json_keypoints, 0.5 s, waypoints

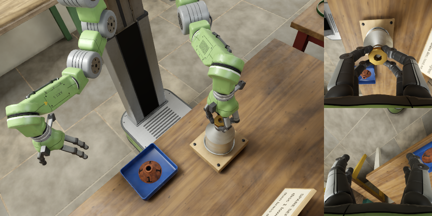R 299 -555 158, 0 0 -100, 59 81 0, 126, tips 18 -74 147, 18 74 147, -18 74 147, -18 -74 147. L 607 -96 186, 0 0 -100, 100 -7 0, 19, tips 20 16 145, 18 -19 146, -18 -19 146, -18 18 146. Base. Camera 889 -472 943, -50 29 -81, 66 74 -14
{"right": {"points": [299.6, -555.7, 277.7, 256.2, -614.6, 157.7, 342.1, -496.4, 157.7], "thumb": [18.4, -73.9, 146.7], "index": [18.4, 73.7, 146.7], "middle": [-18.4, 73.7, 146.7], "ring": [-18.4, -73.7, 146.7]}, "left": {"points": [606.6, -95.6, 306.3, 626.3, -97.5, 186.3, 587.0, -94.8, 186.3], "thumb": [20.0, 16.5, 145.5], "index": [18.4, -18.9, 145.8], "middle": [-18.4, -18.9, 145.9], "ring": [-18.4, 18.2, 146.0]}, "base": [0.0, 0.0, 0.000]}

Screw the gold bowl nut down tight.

{"right": {"points": [299.3, -555.9, 277.7, 256.0, -614.6, 157.7, 341.9, -496.5, 157.8], "thumb": [18.4, -73.8, 146.7], "index": [18.4, 73.6, 146.7], "middle": [-18.4, 73.6, 146.7], "ring": [-18.4, -73.6, 146.7]}, "left": {"points": [607.4, -95.8, 307.4, 612.1, -106.9, 187.3, 601.3, -84.5, 187.4], "thumb": [18.5, -3.8, 135.8], "index": [18.4, 12.0, 129.9], "middle": [-18.4, 13.3, 129.7], "ring": [-18.4, -14.5, 129.6]}}
